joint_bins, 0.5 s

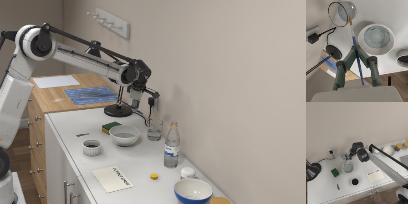R joints -15 27 114 24 76 52, 717 283 192, 13 44 -89, -62 -66 -42, 8. Torso joints 258. Camera -18 -1390 925, 41 84 -36, 91 -42 6

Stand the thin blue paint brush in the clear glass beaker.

131 170 97 162 147 179 0 128
